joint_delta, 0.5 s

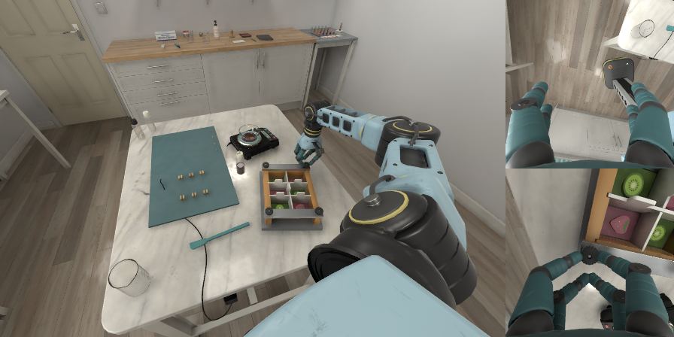R joints 39 78 -51 63 -93 75 101, 403 -619 92, 0 0 -100, 49 87 0, 18, tips 19 -17 130, 19 17 131, -19 3 130, -19 -6 130. L joints 169 69 -135 103 120 -115 109, 359 369 475, 0 0 -100, -19 -98 0, 112, tips 19 66 131, 19 -66 131, -19 -66 131, -19 66 131. Torso joints 812. Base. Head -43 46. Camera 112 -57 654, 51 -48 -71, -68 -73 0

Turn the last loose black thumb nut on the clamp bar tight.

R485513504500514492809486t500522490i501464479m500467474r500531476 B500500500
